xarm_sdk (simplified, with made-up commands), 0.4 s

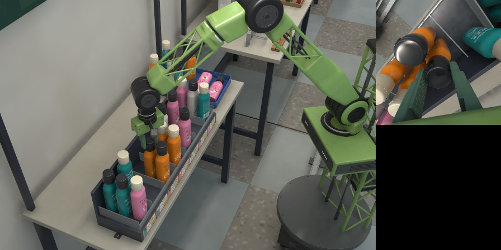R 905 119 229, 0 0 -100, 91 43 0, 39. Base. Camera 960 1293 1374, -13 -73 -67, -99 17 0
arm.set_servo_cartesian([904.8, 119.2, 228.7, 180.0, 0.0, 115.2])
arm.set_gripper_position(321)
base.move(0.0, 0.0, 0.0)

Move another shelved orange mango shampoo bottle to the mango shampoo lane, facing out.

arm.set_gripper_position(477)
base.move(0.0, -0.1, 0.0)
